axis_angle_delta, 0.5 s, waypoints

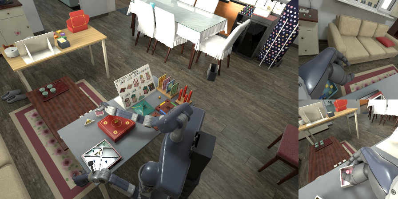R 776 -239 71, 69 28 -67, 37 -93 0, 13, tips 15 27 124, 15 66 125, 6 44 74, -10 40 66, -21 39 59. L 550 302 111, 72 -33 -61, -41 -91 0, 13, tips 15 -27 124, 15 -67 126, 7 -44 74, -10 -40 66, -21 -39 59. Base. Camera -6 542 1315, 25 -64 -73, -91 -42 5

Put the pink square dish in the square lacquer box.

right position: 0.1 -0.2 -2.2; gripper: 1.0; thumb: 0.0 0.4 0.0; index: 0.0 -0.4 0.0; middle: 0.0 0.0 0.0; ring: 0.0 0.0 -0.1; little: 0.0 0.0 0.0
left position: 0.0 0.0 0.0; gripper: 1.2; thumb: 0.0 0.0 0.0; index: 0.0 0.1 0.0; middle: 0.0 0.0 -0.1; ring: 0.0 0.0 -0.1; little: 0.0 0.0 -0.1
base: 0.0 0.0 0.0
